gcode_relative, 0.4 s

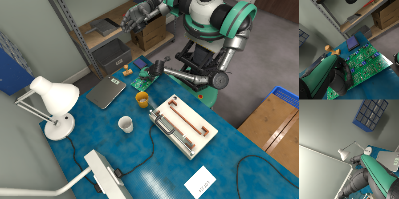R 536 -50 428, 63 77 9, 77 -60 -21, 96, tips 15 -12 123, 21 106 124, 4 106 125, -13 107 122, -28 104 102. L 511 -51 6, 0 -2 -100, -10 99 -2, 0, tips 18 -37 106, 19 -54 107, 7 -44 68, -9 -40 60, -21 -40 55. Camera 903 485 831, -30 -43 -85, -73 68 -9

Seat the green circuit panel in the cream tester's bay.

T1 G91 G1 X0.0 Y-0.1 Z0.0
T2 G91 G1 X-0.8 Y-0.6 Z11.8 A0.0 B0.0 C0.0 S0.4
T2 M100 (middle) 0.0 -0.1 -2.4
T2 M100 (ring) 0.1 -0.9 -1.2
T2 M100 (little) -0.5 -0.8 -2.4
